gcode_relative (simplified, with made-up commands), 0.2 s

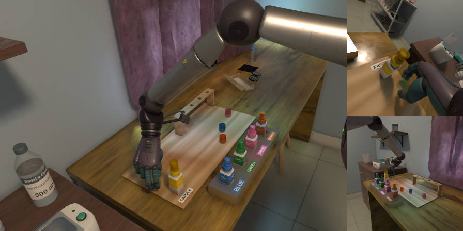R 584 242 39, 0 0 -100, -43 90 0, 34, tips 15 22 125, 24 71 125, 7 71 125, -10 40 66, -22 39 60. Base. Camera 157 647 635, 54 -65 -54, -81 -59 -9

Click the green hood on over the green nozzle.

G91 G1 X-0.2 Y-0.2 Z-1.1 A-0.1 B0.1 C-0.5 S23.1
M100 (thumb) 0.1 2.9 0.0
M100 (index) 0.0 -2.0 0.0
M100 (middle) 0.0 -2.5 0.0
